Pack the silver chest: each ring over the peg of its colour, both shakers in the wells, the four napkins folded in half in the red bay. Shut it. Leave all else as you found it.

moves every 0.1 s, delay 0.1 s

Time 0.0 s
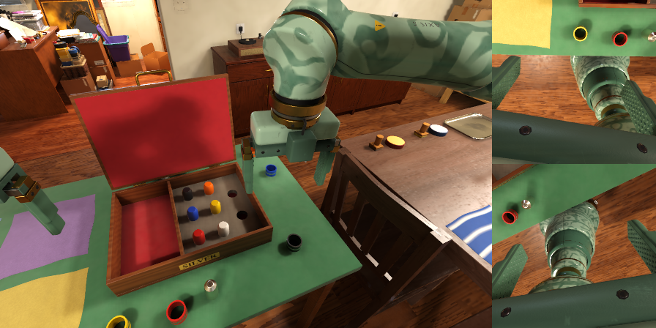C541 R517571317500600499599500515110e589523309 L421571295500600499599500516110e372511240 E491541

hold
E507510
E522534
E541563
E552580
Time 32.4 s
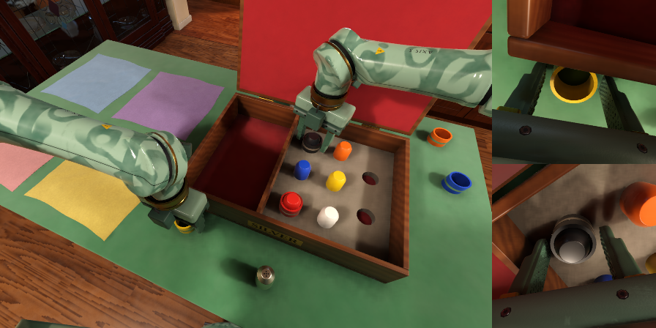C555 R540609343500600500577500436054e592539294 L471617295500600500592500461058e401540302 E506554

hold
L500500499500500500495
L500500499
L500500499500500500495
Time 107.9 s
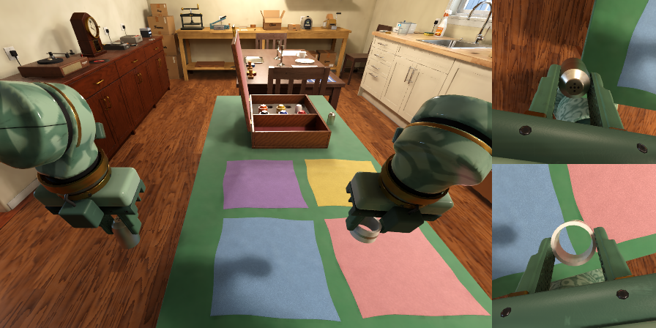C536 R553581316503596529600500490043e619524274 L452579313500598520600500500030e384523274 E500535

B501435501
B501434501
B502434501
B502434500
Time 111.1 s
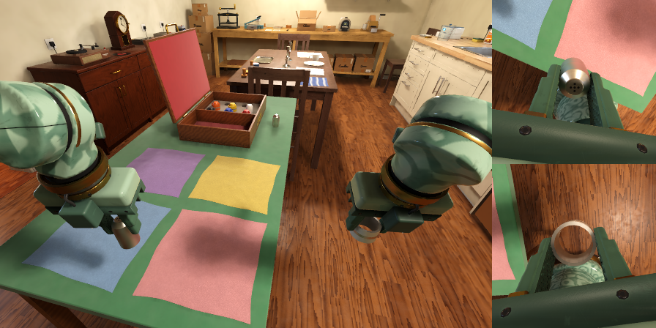C536 R553581316503596529600500490043e619524274 L451579313500598520600500500030e384523274 E500535

B503451572
B504448575
B504446578
B504445581
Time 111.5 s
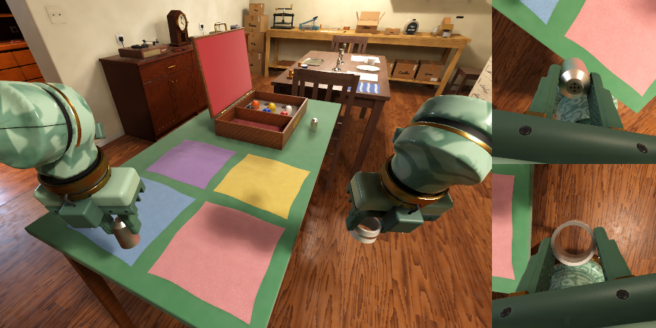C536 R553581316503596529600500490043e619524274 L451579313500598520600500500030e384523274 E500535

B504444583
B504442584
B504442584
B504442585
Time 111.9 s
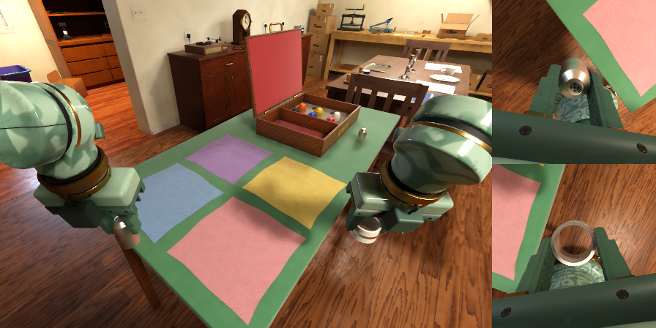C536 R553581316503596529600500490043e619524274 L451579313501598520600499500030e384523274 E500535

B504442585
B504442584
B504444582
B504445580
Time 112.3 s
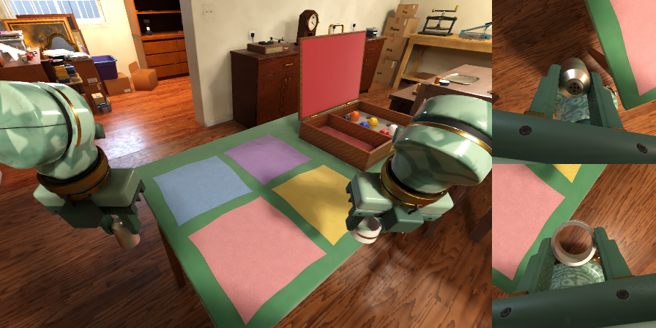C536 R553581316503596529600500490043e619524274 L451579313500598520600500500030e384523274 E500535

B504447577
B503449574
B503451571
B503454567
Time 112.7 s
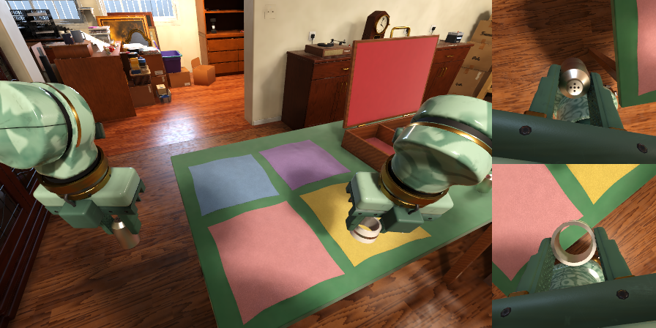C536 R553581316503596529600500490043e619524274 L451579313500598520600500500030e383523274 E500535

B502458562
B502461556
B502465551
B501469546
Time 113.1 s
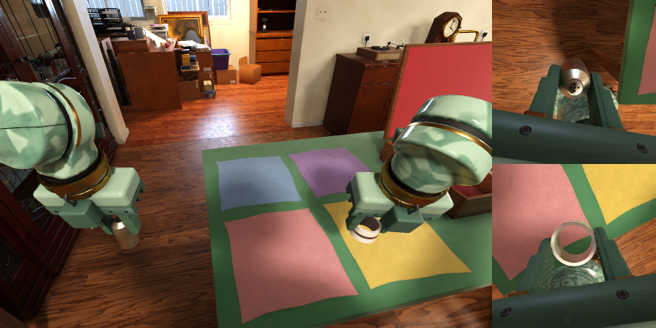C536 R553581316503596529600500490043e619524274 L451579313500598520600500500030e384523274 E500535

B501473539
B501477533
B500482527
B500487520
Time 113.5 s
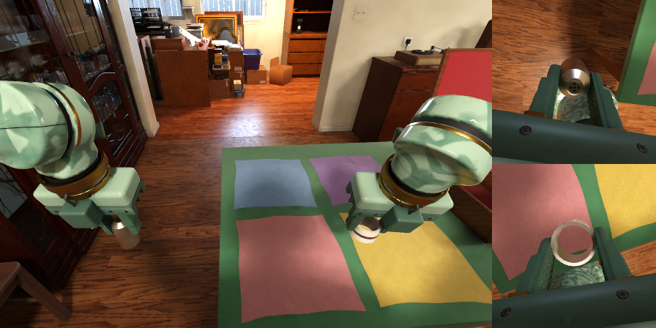C536 R553581316503596529600500490043e619524274 L451579313500598520600500500030e383523274 E500535

B500491512
B500496506
B500497501
B500495500
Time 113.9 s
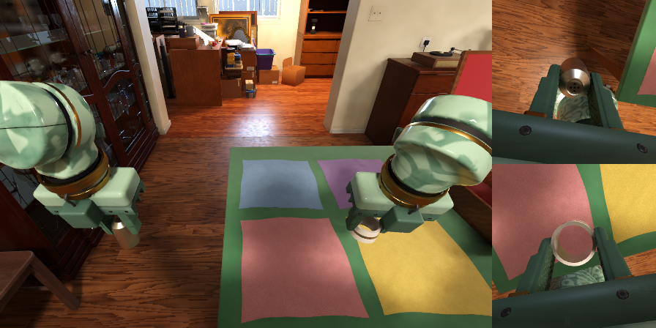C536 R553581316503596529600500490043e619524274 L451579313500598520600500500030e383523274 E500535

B501490500
B502485500
B502480500
B502475500
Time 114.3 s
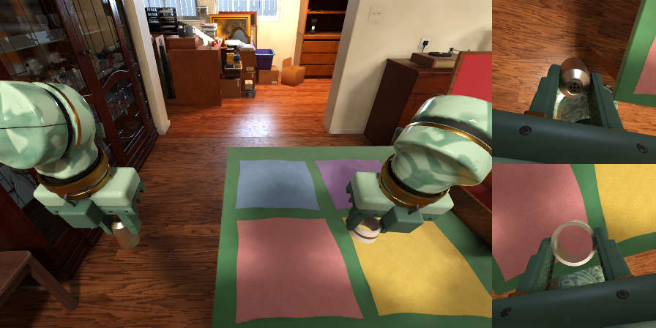C536 R553581316503596530600500490043e619524274 L452579313501598520600499500030e384523274 E500535

B502471500
B503467500
B503463500
B504458500
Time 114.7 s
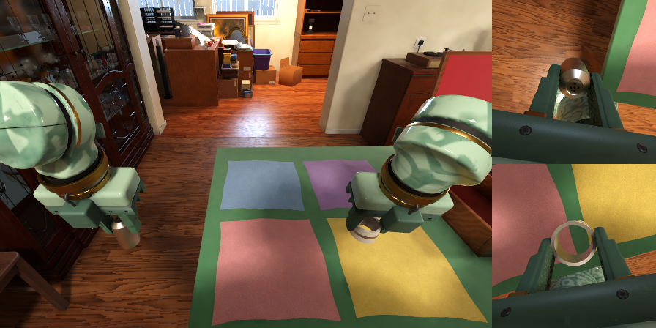C536 R553581316503596530600500490043e619524274 L451579313500598520600500500030e384523274 E500535

B504454499
B504451499
B504448500
B505445500
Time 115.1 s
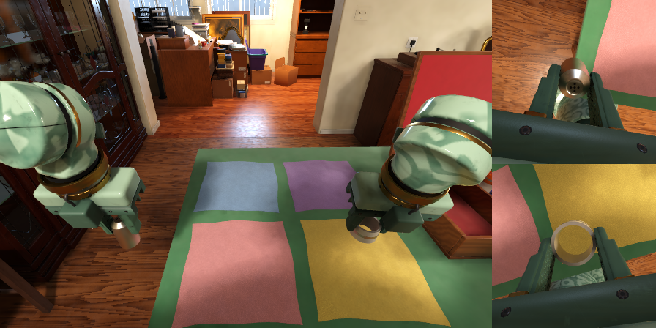C536 R553581316503596529600500490043e619524274 L451579313500598520600500500030e384523274 E500535

B506442500
B506439500
B505436500
B505434500
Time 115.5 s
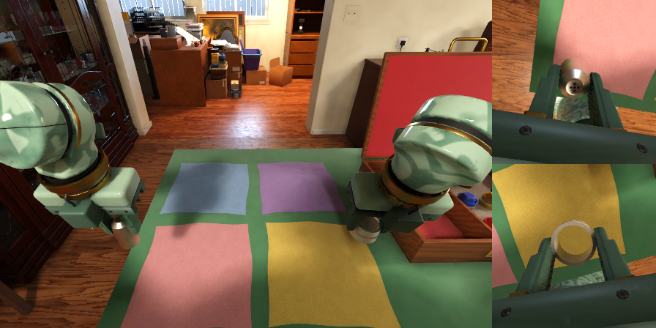C536 R553581316503596529600500490043e619524274 L451579313500598520600500500030e384523274 E500535

B506433500
B506432499
B506430499
B507428500
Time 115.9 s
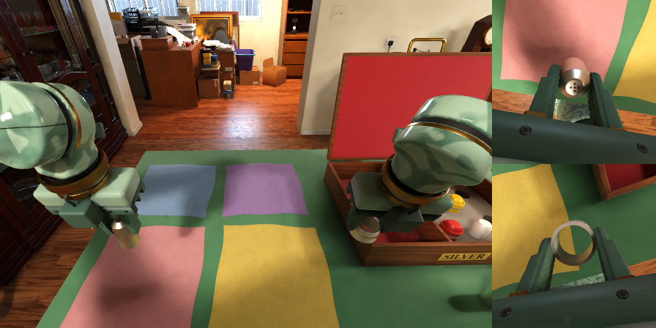C536 R553581316503596529600500490043e619524274 L451579313500598520600500500030e384523274 E500535

B507428500
B506428500
B506428500
B506429500
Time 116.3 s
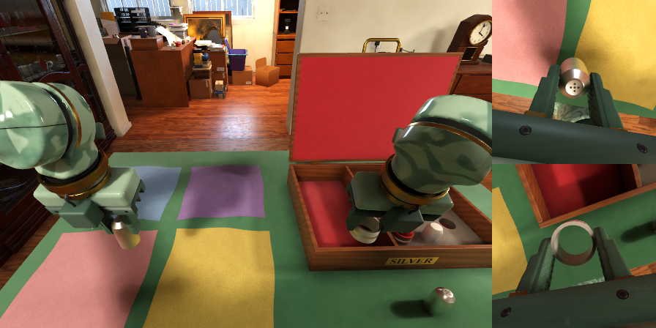C536 R553581316503596529600500490043e619524274 L451579313500598520600500500030e384523274 E500535

B506430500
B506430500
B506431500
B506433499
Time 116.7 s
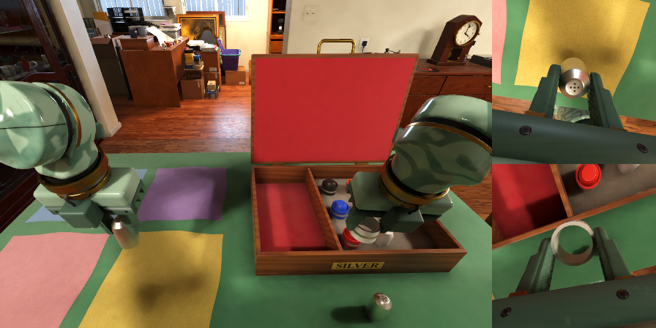C536 R553581316503596529600500490043e619524274 L451579313500598520600500500030e384523274 E500535

B506435499
B506437500
B506439500
B505443500
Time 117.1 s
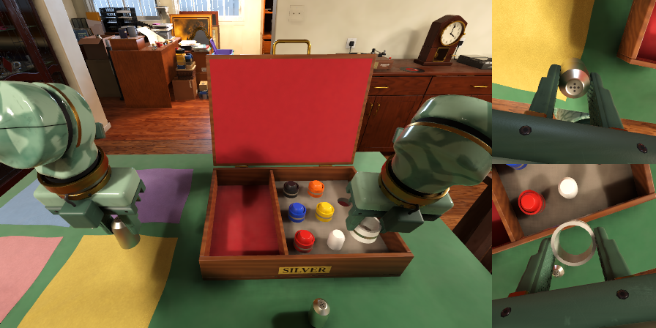C536 R553581316503596529600500490043e619524274 L451579313500598520600500500030e384523274 E500535

B504446500
B504449500
B504452500
B504455500
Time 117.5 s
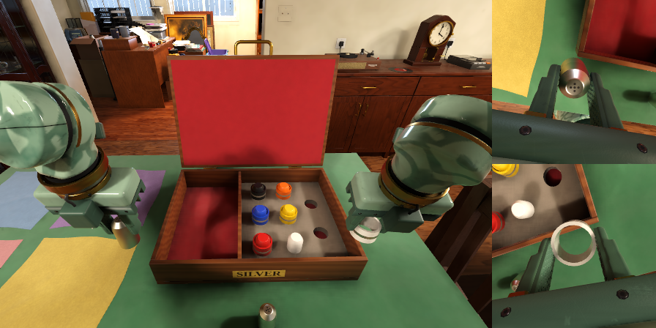C536 R553581316503596529600500490043e619524274 L451579313500598520600500500030e384523274 E500535

B504459500
B504464500
B503468499
B502472499
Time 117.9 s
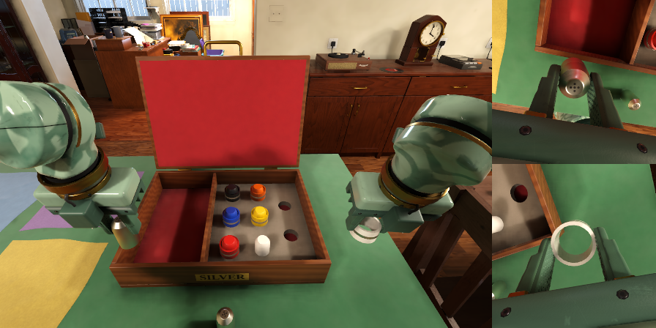C536 R553581316503596529600500490043e619524274 L451579313500598520600500500030e383523274 E500535

B502477500
B502482500
B501486500
B501491500
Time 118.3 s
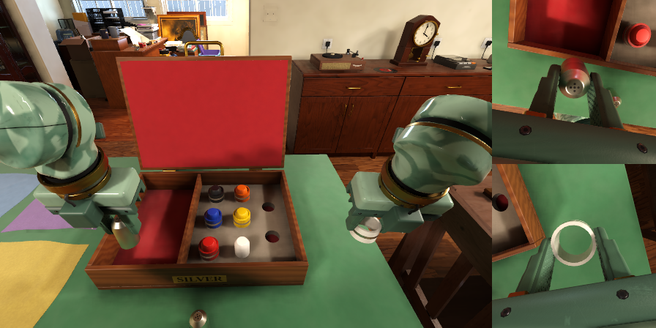C536 R553581316503596529600500490043e619524274 L451579313500598520600500500030e383523274 E500535

B500496500
hold
hold
hold
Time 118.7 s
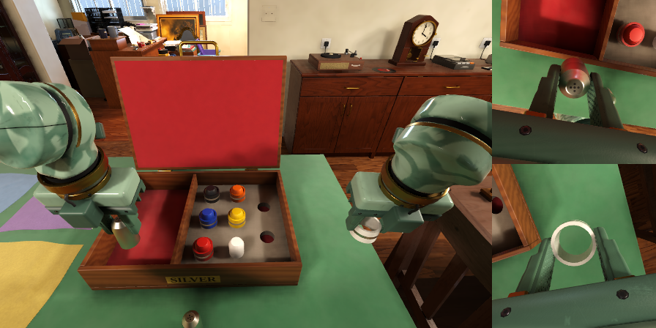C536 R553581316503596529600500490043e619524274 L451579313500598520600500500030e384523274 E500535

hold
R495501501
R488502503
R480503505
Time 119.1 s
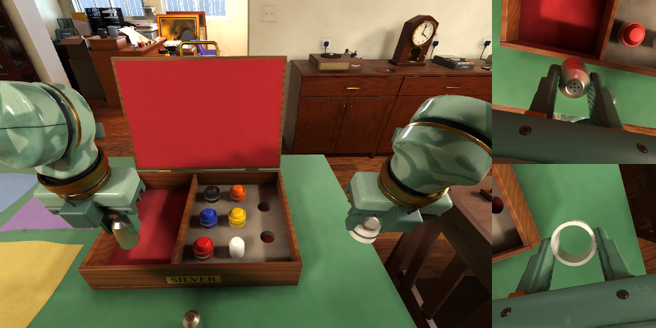C536 R552582316503596529599500490043e618524275 L451579313500598520600500500030e383523274 E500535

R474504506
R468506508
R463507510
R460507511
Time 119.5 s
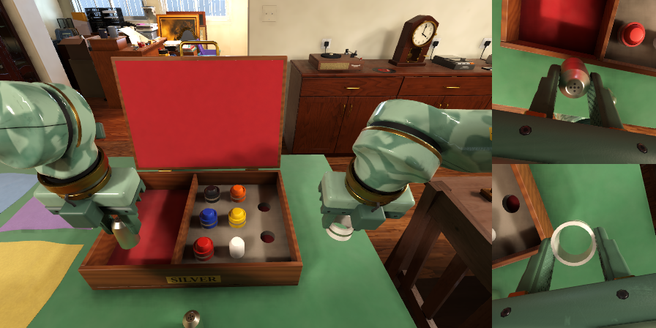C536 R541584319503596529599500490043e609524283 L451579313500598520600500500030e384523274 E500535

R460507511
R460507511
R460508511
R460508510
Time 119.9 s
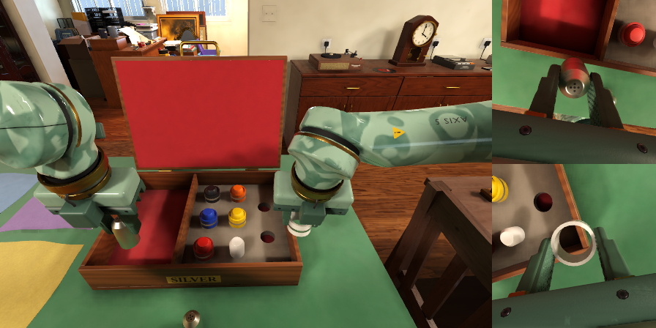C536 R524587324503596529599499490043e593525293 L451579313500598520600500500030e384523274 E500535

R460508510
R461510510
R463512509
R469515507
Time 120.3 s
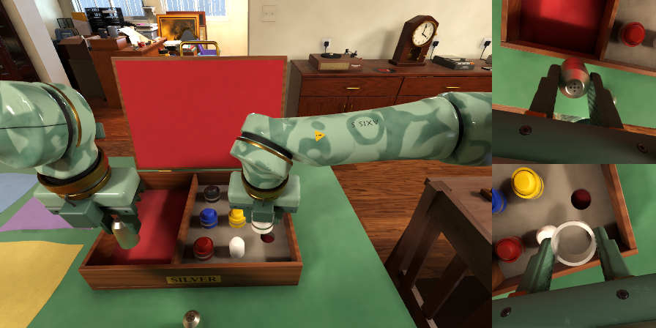C536 R507591328503596529599500490043e576527299 L451579313500598520600500500030e384523274 E500535

R478516505
R489515503
R497513501
R500508500
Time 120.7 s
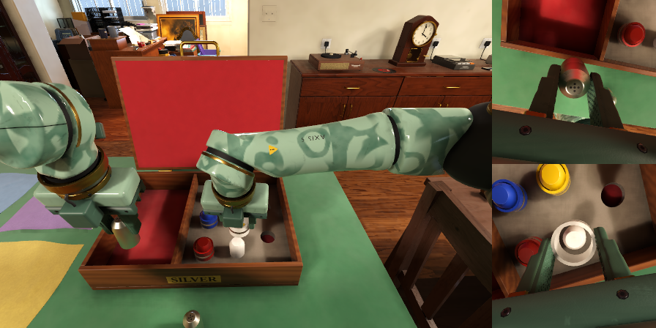C536 R497598331503596529599500490043e565532301 L451579313500598520600500500030e384523274 E500535

hold
hold
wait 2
R500500498
R499501496
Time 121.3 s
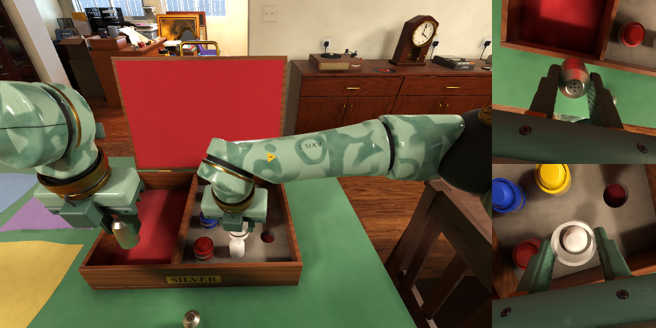C536 R497600331503596529599500490043e565533302 L451579313500598520600500500030e384523274 E500535

R498503495
R497506495
R498510496
R499513498
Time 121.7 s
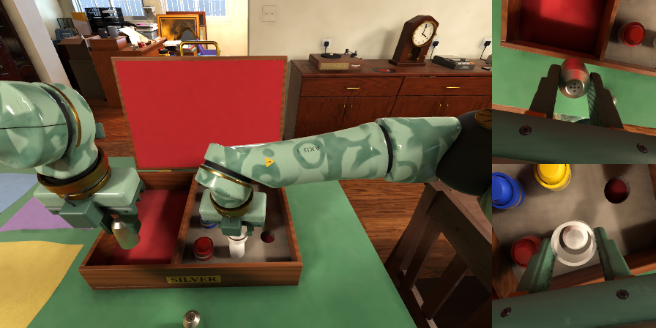C536 R496602329503596529599500490043e564534302 L451579313500598520600500500030e384523274 E500535

R500514499
R500513499e500512501
R500513499
R500514500
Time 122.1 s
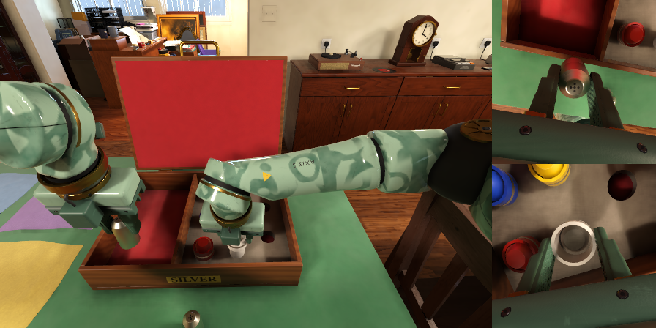C536 R496608329503596529599500490043e564538302 L451579313500598520600500500030e384523274 E500535

R500512500
R501509499
R500506499
R500505500
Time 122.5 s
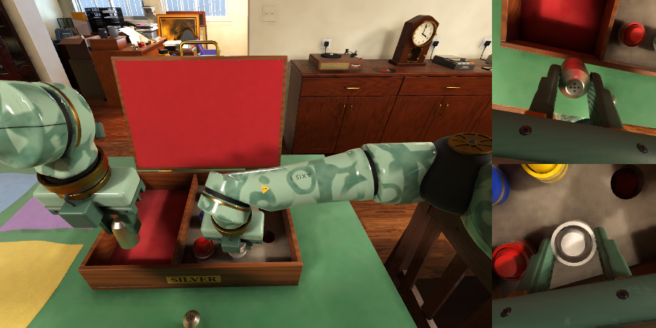C536 R496613329503596529599500490043e564542302 L451579313500598520600500500030e384523274 E500535

hold
hold
hold
R500499499500500500511
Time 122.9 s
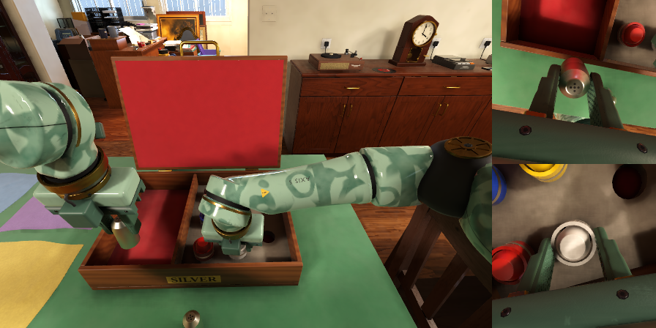C536 R496615329503596529599500490043e563543302 L451579313500598520600500500030e384523274 E500535

hold
hold
hold
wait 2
R501494499 L503499503
